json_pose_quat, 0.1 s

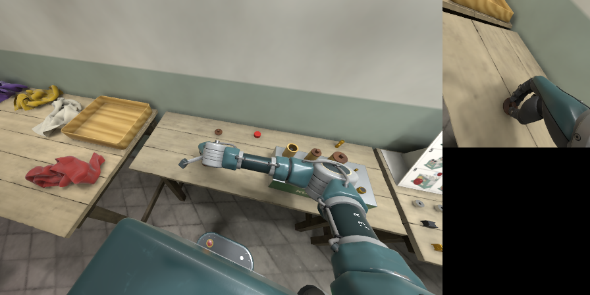R 411 214 28, 0 0 -100, 75 66 0, 8, tips 15 33 124, 24 57 126, 7 56 126, -10 40 66, -21 39 60. Base. Camera 121 25 618, 53 21 -82, 36 -93 0
{"arm": {"position": [0.411, 0.214, 0.028], "rotation": [0.001, 0.415, 0.910, 0.002], "gripper": 0.008, "thumb": [0.015, 0.033, 0.124], "index": [0.024, 0.057, 0.126], "middle": [0.007, 0.056, 0.126], "ring": [-0.010, 0.040, 0.066], "little": [-0.021, 0.039, 0.060]}, "base": [0.000, 0.000, 0.000]}

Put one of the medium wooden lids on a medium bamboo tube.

{"arm": {"position": [0.411, 0.213, 0.030], "gripper": 0.000, "thumb": [0.015, 0.035, 0.124], "index": [0.024, 0.056, 0.125], "middle": [0.006, 0.055, 0.125], "ring": [-0.010, 0.040, 0.065], "little": [-0.021, 0.039, 0.059]}}
